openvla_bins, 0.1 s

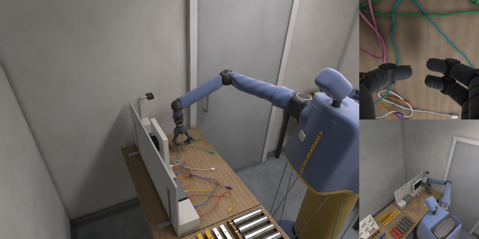R 30 198 2058, 16 85 49, 96 -24 10, 20, tips 0 -22 158, 15 20 160, -15 20 160. Base. Camera 1389, -3 -83 -56

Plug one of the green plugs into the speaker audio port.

132 124 133 128 106 115 34 128 128 128 128 128 128 128 128 128 128 128 128
